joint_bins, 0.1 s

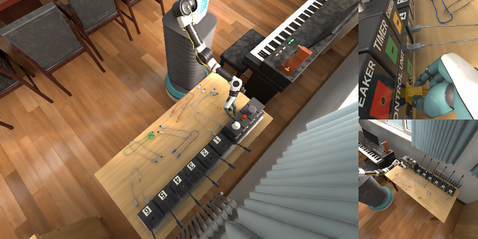R joints 41 5 47 -48 -66 148, 649 -423 52, 72 -27 -64, -45 -88 -14, 2, tips 10 37 123, 15 63 125, 7 45 63, -11 43 56, -22 42 51. Torso joints 325. Base. Camera 604 -1019 1199, -20 28 -94, 81 58 0

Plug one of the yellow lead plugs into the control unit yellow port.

127 128 130 129 127 127 0 128 126 129 128 130 130 128 128 128 128 128 128 128 128 128 128 128 128 128
